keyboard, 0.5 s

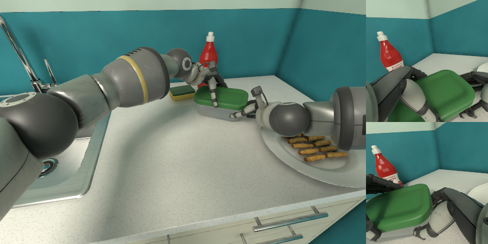R 182 309 462, -59 59 55, 68 0 73, 59, tips 12 4 104, 17 77 105, 3 73 105, -10 70 102, -22 69 93. L 126 270 499, 54 84 -8, -37 15 -92, 81, tips 13 19 99, 18 -89 104, 4 -87 106, -10 -87 102, -24 -96 80. Camera 1252, 0 61 79, 100 0 0

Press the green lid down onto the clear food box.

R> x15 thumb 0 -5 0 index 0 2 0 L> d5 f5 w4 k3 j3 x1
